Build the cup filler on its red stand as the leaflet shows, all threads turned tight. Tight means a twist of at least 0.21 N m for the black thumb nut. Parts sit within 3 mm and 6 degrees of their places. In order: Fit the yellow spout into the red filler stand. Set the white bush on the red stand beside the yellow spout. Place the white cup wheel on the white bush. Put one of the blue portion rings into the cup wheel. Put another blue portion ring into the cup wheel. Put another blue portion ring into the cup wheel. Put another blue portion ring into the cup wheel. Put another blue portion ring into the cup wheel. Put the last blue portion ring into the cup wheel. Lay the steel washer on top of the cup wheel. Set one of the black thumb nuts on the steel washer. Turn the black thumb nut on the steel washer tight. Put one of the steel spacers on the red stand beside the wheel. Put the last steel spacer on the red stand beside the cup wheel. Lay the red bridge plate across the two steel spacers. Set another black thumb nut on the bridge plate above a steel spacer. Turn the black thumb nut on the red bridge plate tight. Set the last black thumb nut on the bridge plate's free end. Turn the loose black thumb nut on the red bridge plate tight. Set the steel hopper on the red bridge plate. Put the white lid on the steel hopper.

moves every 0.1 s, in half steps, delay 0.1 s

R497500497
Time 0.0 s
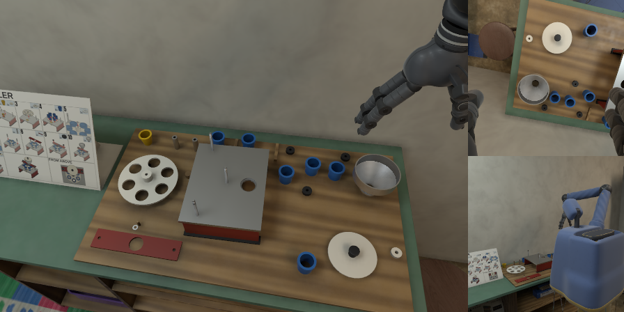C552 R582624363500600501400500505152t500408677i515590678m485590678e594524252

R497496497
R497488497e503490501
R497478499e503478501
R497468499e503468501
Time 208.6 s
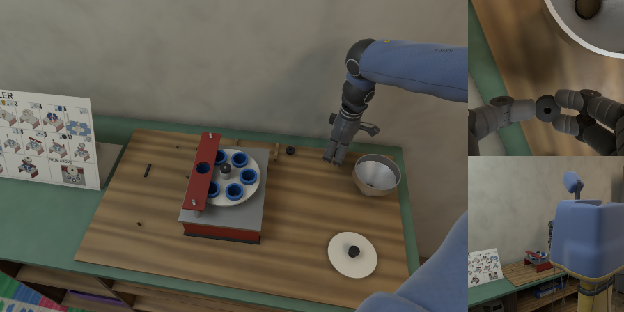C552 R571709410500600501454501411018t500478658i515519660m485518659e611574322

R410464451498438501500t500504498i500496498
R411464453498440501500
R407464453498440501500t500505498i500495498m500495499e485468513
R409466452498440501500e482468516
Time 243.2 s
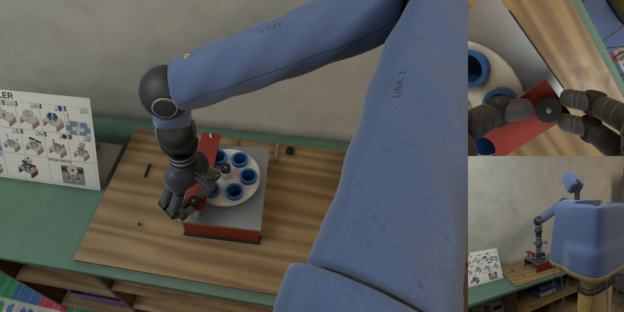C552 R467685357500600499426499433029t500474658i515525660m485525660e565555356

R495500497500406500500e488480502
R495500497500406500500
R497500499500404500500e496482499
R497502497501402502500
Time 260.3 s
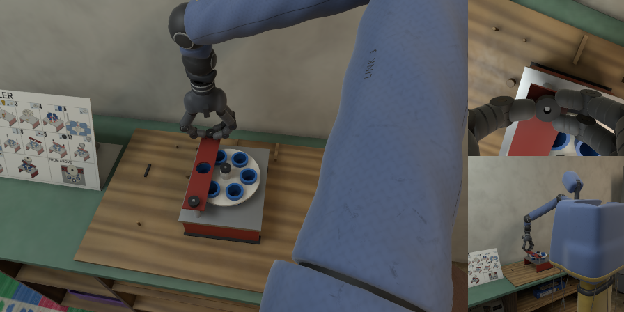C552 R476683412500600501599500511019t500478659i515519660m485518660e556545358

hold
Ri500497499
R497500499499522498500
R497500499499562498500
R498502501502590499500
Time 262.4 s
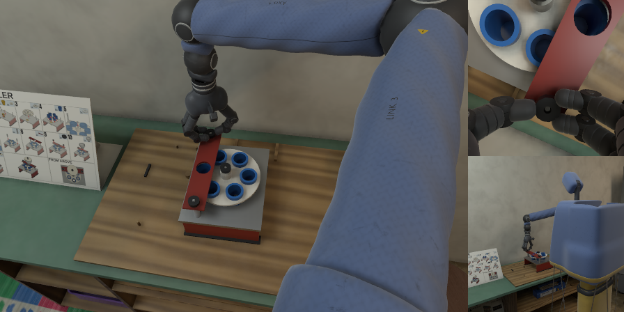C552 R477684412500600499401500486018t500478658i515519660m485518659e565572358

R497500497499594498500
R497502497499594498500e502524499
R497500497500592500500e502502499
R496500495500588500500e499484498
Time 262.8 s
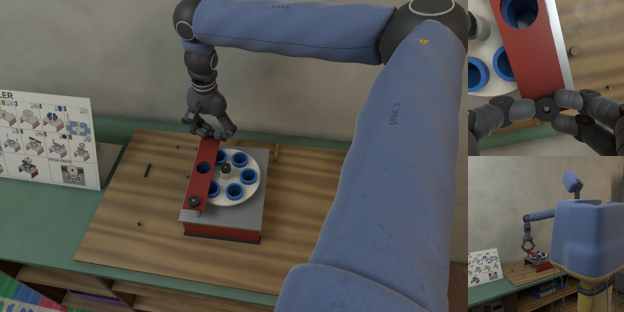C552 R477684412500600499416500554018t500477658i515518659m485517659e566576357

R497500497500590500500t500505498
R494500496500594500500i500497499m500498500e504512499
R495500497499596498500m500498500
R495500497499596498500
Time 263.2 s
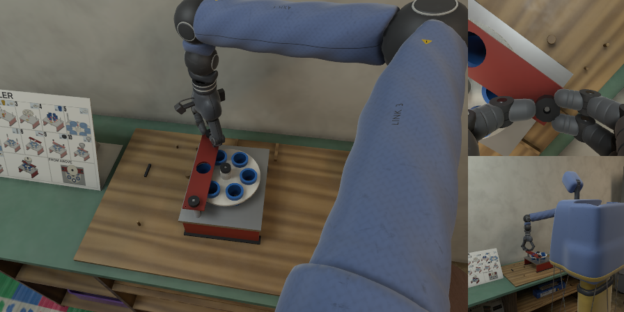C552 R476683412499600500469500595018t500477659i515518660m485518660e567576357

R494502496500576500500t500504498m500498499
R495500497500540500500i500498499m500499499
R495500497
Rt500503498
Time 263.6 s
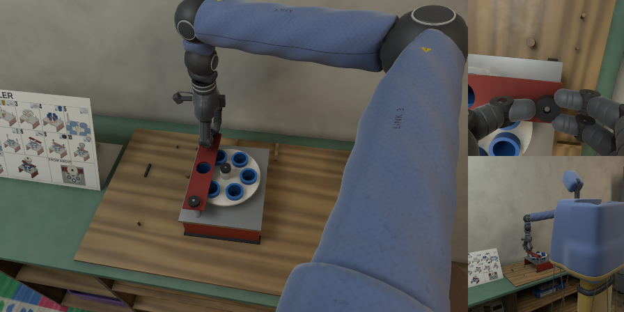C552 R476684412499600500514500599018t500478658i515518660m485518659e568580357

hold
Rt500502499i500499500m500499500
Rt500501500i500499500m500499500e497486503
R495500497500494500500t500499500i500501500m500501500
R495500497500488500500t500497500i500503500m500503500
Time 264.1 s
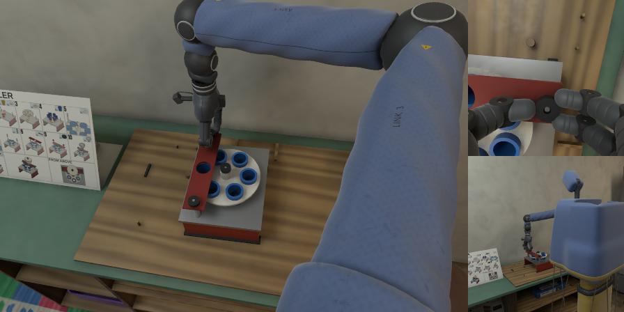C552 R476684412499600500513500599019t500477659i515519660m485518659e567579357

R497500497500468500500t500496500i500504500m500504500
R499500496500436500500t500496500i500504500m500504500e494480502
R499500498502412499500t500498500m500504500
R499500498502404499500
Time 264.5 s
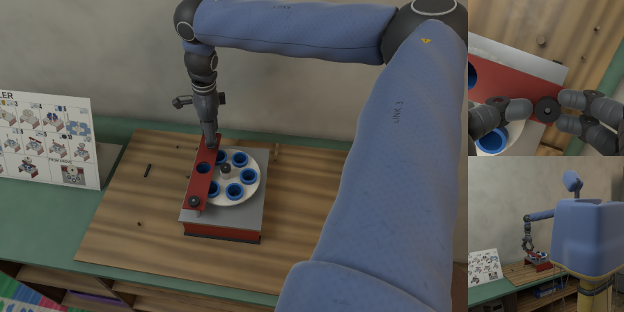C552 R476683412499600500480500598027t500473659i515523660m485522659e567576357

R501502497500402500500i500502500e494478502
R502500499498404501500
R500500500500404500500t500501500
R500500500500404500500e489476504
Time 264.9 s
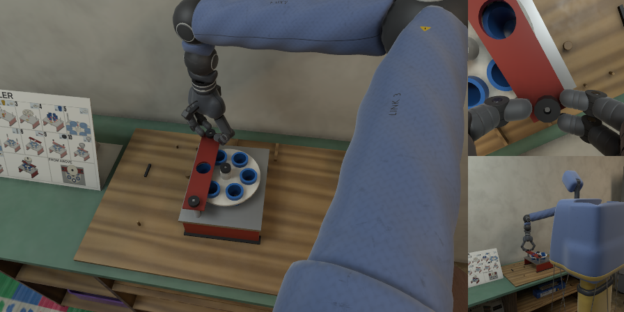C552 R477684412499600499419500559030t500473659i515525660m485524659e566571358

R498498501500404500500
R498500501501404502500m500501501e488470502
R497500499501404502500
R497498499500404500500
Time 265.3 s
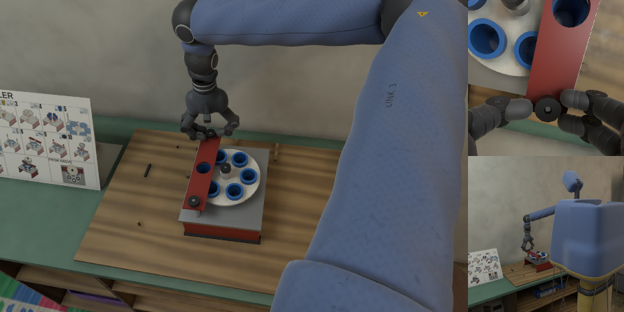C552 R477684412500600499400500500029t500474659i515525660m485525660e564565358

R498498501500404500500
R498502501500404500500e483474506
R497502499500404500500
R496498499501402502500e482470504
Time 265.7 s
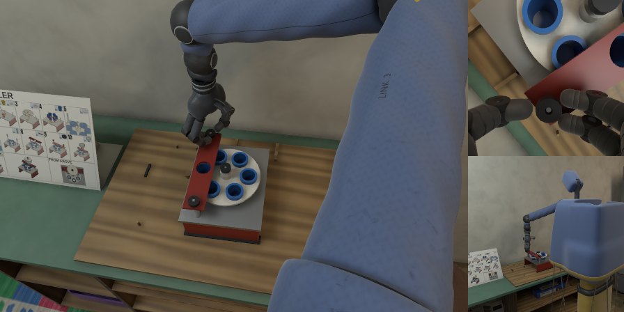C552 R477684413501600499432500427029t500474659i515525660m485525660e561560358

R495502497501400502500
R497500499500400500500e482468502
R497500497500400500500
R495498497501398502500e481466500
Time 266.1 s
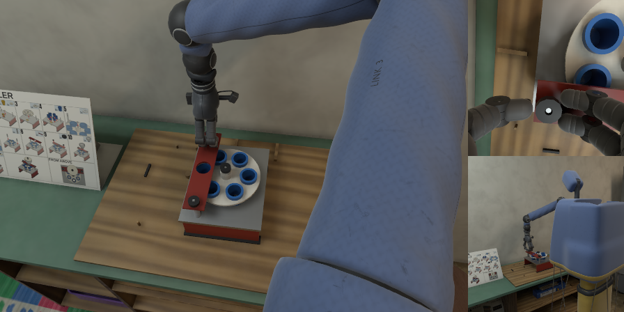C552 R476684413501600500500500400029t500474659i515525660m485525660e558553359

R495500497501400502500
R496500495500402500500
R499500496500400500500e481468500
R497500497501400502500
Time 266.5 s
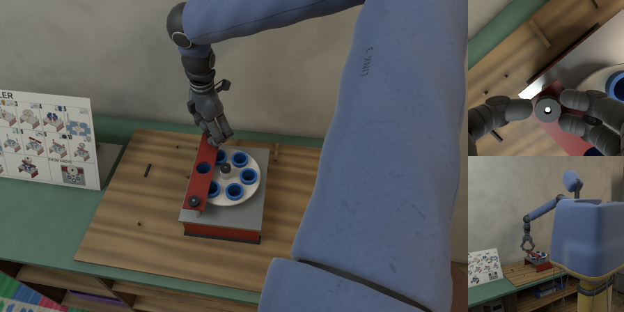C552 R476684413501600500568499427029t500474659i515525660m485525660e554546359

R497498497501398502500e479466499
R498500494500400500500
R499500496500400500500
R498500494501400502500e476466497
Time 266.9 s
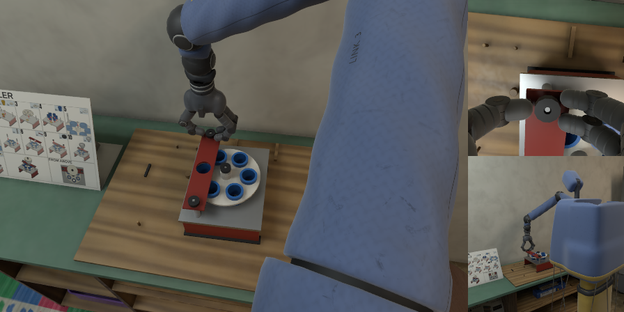C552 R475684412501600501600499494029t500474659i515525660m485525660e550538358

R499500496501398502500
R501498496501398502500
R499500496500402500500
R499500496500408500500e468470498
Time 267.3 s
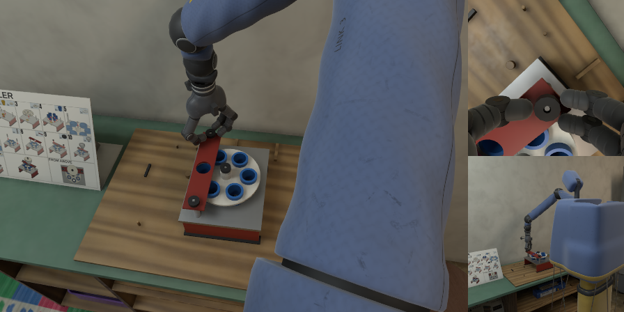C552 R476684412499600501577500564029t500474659i515525660m485525660e545530357

R499500496500440500500
hold
hold
hold
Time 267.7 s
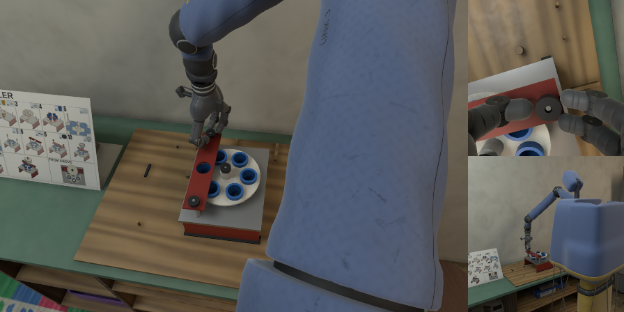C552 R476684412500600501549499587029t500474659i515525660m485525660e541526357

hold
Rt500504500i500495500m500495500
Rt500505500e511516503
R497500499500502500500i500495500m500495500
